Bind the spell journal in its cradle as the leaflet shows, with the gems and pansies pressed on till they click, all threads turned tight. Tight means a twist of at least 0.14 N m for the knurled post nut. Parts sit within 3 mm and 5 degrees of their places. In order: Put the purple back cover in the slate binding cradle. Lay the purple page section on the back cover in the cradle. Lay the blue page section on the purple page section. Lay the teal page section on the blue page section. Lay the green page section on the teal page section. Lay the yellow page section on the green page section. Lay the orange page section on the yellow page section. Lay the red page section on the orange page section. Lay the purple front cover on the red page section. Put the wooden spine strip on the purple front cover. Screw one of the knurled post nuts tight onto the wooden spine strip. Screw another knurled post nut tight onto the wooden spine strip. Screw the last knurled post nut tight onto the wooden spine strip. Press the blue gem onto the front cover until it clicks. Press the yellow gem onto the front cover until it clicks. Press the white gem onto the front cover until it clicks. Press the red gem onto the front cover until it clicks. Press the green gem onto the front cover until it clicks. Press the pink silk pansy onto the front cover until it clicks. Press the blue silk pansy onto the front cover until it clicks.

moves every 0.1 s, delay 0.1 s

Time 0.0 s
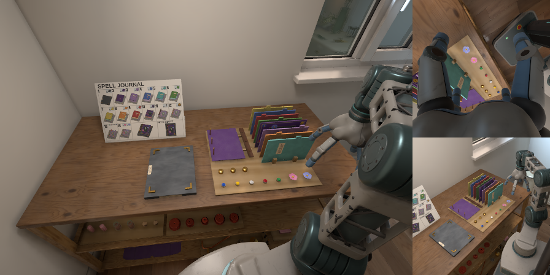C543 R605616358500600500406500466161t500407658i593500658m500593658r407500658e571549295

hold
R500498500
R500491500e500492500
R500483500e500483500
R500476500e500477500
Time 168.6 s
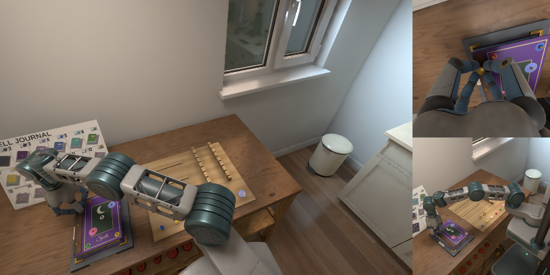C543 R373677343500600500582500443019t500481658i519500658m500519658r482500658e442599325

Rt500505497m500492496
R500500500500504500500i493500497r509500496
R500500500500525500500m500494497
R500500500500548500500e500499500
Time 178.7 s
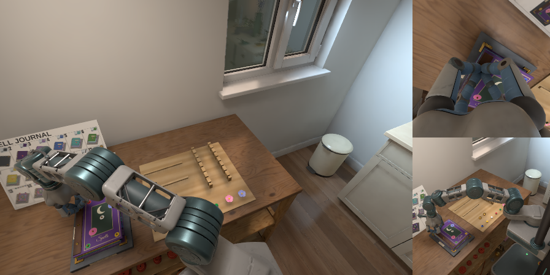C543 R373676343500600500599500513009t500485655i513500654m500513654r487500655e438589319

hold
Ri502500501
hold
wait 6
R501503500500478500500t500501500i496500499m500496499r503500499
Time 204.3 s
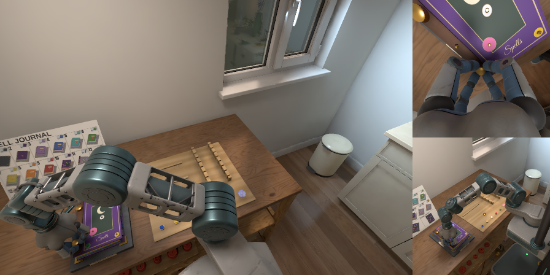C543 R387677311500600500521500402017t500481657i518500657m500517657r482500657e451578310

R501499501500563500500
R501499501500563500500
R501500500500562500500t500504498r508500496
R501500500500562500500
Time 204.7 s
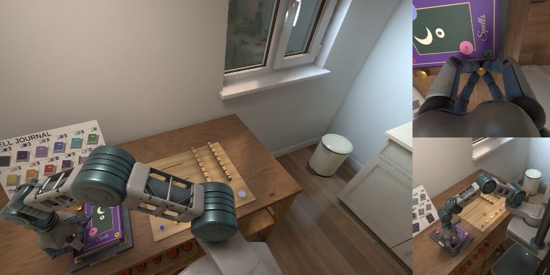C543 R387677311500600501445500417017t500481657i518500657m500518657r482500657e451578310

R501500500499562500500
R501500500499563500500
R501499500500563500500
R501499500500563499500
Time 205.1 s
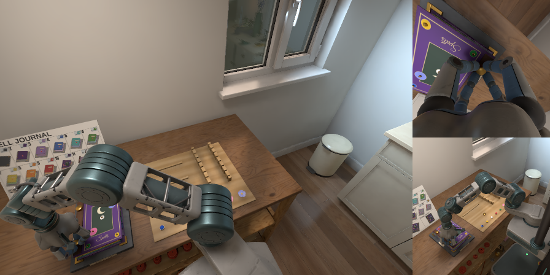C543 R387677311500600500400500491017t500482657i518500657m500518657r482500657e450576310

R501500500499562500500
R501500500500562500500
R501499500500562500500
R501500500500563500500
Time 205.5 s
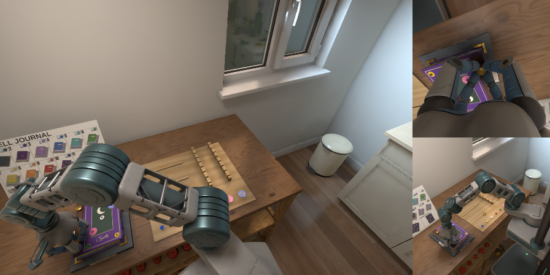C543 R387677311500600500439500579017t500482657i519500657m500518657r482500657e449574308

R501499500500563500500
R500499500500562500500
R500500500500562500500e500499499
R500500500500562501500
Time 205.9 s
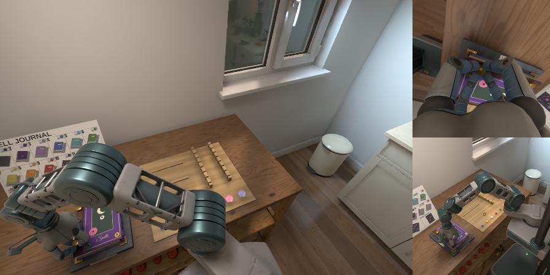C543 R387677311500600500512500599018t500481657i519500657m500518657r482500657e448573307

R500499500500563500500
R500499500500560500500i496501498m501493497r506501497
R500500500500547500500t500501499i499500499m500498499r502500499
R500500500500532500500t500499500i501500500m500501500r499500500
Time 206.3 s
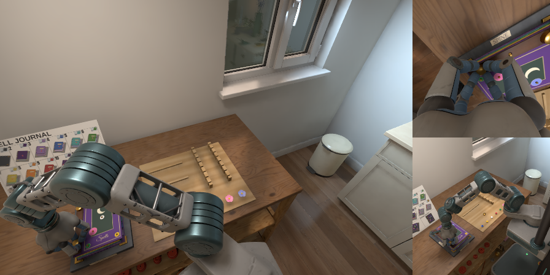C543 R387677311500600500587500550018t500481657i519500657m500518657r482500657e447572306

R500499500500517500500t500497500i503500500m500504500r497500500
Rt500497500i503500500r497500500
hold
Rm500503500r498500500
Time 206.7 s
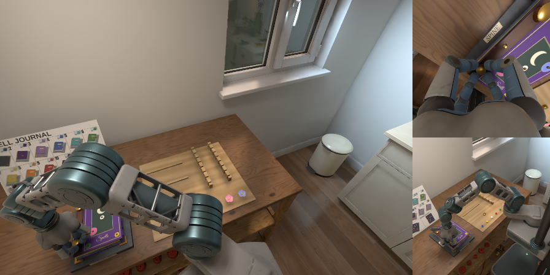C543 R387677311500600500593500536024t500478657i522500657m500521657r479500657e447571306

Ri501500500r498500500
R500500500500486500500t500499500
R500499500500463500500
R500499500500445500500r499500500
R501499500500438500500i501500500
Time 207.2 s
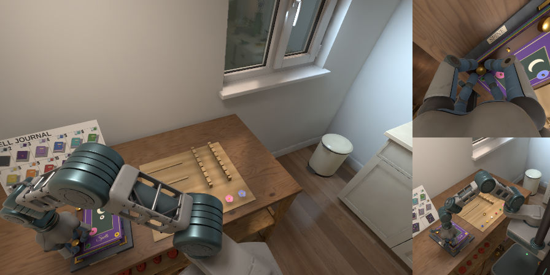C543 R387677311500600500582500557028t500477657i523500657m500523657r477500657e447572306

R501500500500437500500
R501500500500438500500
R500500500500438500500
R500500500500438500500
